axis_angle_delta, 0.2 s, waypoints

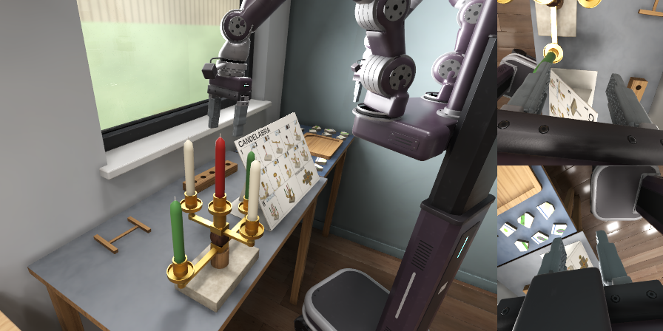R 320 -121 321, 0 -1 -100, -98 -18 0, 40. L 207 589 350, -2 12 -99, 96 29 1, 70. Base. Camera -378 936 582, 73 -52 -44, -57 -82 5

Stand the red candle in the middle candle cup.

right rotation: 0.38 0.92 0.01 0.1
left position: 3.8 -2.8 -1.8; rotation: -0.89 -0.24 0.39 5.1
base: 0.0 0.0 0.0
